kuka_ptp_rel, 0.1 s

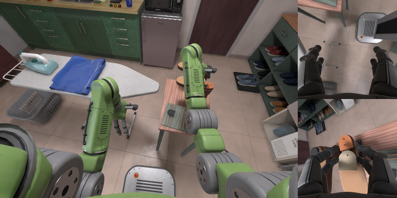R joints -6 23 44 47 12 -132 -113, 644 -279 255, 15 -56 -82, -87 31 -37, 41, tips 18 -29 146, 18 29 146, -18 31 147, -18 -30 147. L joints -3 -59 96 81 120 158 120, 362 151 226, 3 -13 -99, -100 -2 -3, 126, tips 18 74 147, 18 -74 147, -18 -74 147, -18 74 147. Torso joints 734. Base. Camera 104 7 809, 56 5 -83, 9 -100 0

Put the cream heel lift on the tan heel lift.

R: PTP_REL {A1 -0.21, A2 4.93, A3 -3.37, A4 -4.57, A5 -1.17, A6 -0.45, A7 -3.39}
R: GRIP(41.2)
